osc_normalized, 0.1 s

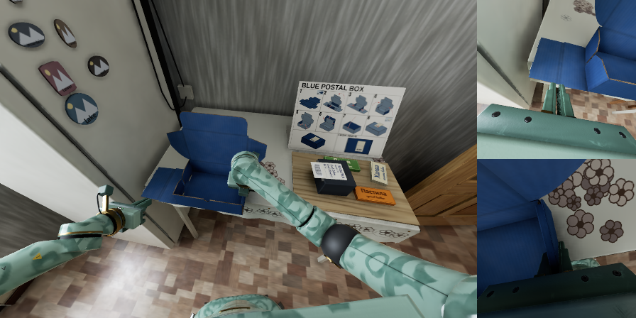R 488 -67 772, 24 -6 -97, -26 -96 -1, 9. L 458 283 800, 72 -23 -65, -29 -96 2, 5. Base. Head -6 49. Camera 157 -7 1336, 66 -6 -75, -10 -100 0

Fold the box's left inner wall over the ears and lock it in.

[0.000, 0.000, 0.000, 0.000, 0.000, 0.000, 1.00, 0.037, 0.044, -0.122, -0.025, -0.056, -0.006, 1.00, 0.000, 0.000, 0.000, 0.000, 0.000]
